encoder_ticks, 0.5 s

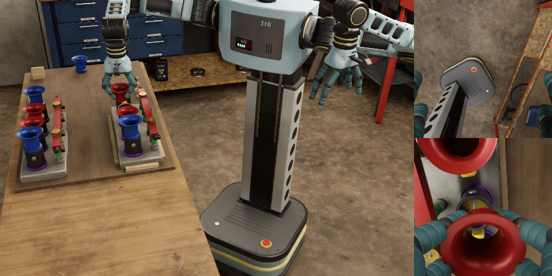R joints 111 63 -108 101 -81 89 -92, 477 -310 1009, 0 -1 -100, 63 -78 1, 26, tips 19 -20 129, 19 21 129, -19 21 129, -19 -22 130. L joints 126 82 -95 117 -71 114 9, 355 353 1133, 0 0 -100, 87 -50 0, 112, tips 19 66 131, 19 -66 131, -19 -66 131, -19 66 131. Torso joints 695. Base. Camera 1500 612 1702, -73 -42 -54, -50 86 1
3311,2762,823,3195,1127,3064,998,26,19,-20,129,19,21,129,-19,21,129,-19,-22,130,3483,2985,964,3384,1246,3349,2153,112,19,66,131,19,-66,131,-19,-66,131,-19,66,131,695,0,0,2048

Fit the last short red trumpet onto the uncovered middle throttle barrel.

3304,2761,828,3217,1129,3060,953,11,19,-12,127,19,7,125,-19,7,125,-19,-6,125,3484,2986,964,3384,1245,3349,2152,112,19,66,131,19,-66,131,-19,-66,131,-19,66,131,695,0,0,2048
